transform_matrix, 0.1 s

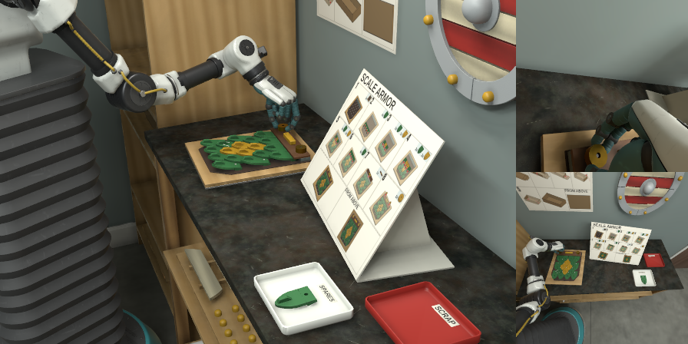R 537 -395 50, 1 0 -100, 39 -92 0, 21, tips 16 27 124, 24 63 125, 6 63 126, -9 40 61, -21 39 55. Base. Camera -688 -1567 748, 62 65 -44, 71 -71 -4
matrix: 0.920 0.391 0.005 0.537 0.391 -0.920 0.001 -0.395 0.006 0.001 -1.000 0.050; gripper: 0.021; thumb: 0.016 0.027 0.124; index: 0.024 0.063 0.125; middle: 0.006 0.063 0.126; ring: -0.009 0.040 0.061; little: -0.021 0.039 0.055
base: 0.000 0.000 0.000

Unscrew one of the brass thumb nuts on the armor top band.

matrix: 0.640 0.768 0.002 0.537 0.768 -0.640 0.005 -0.395 0.005 -0.002 -1.000 0.049; gripper: 0.005; thumb: 0.016 0.036 0.122; index: 0.023 0.057 0.124; middle: 0.006 0.056 0.123; ring: -0.010 0.040 0.059; little: -0.020 0.040 0.054
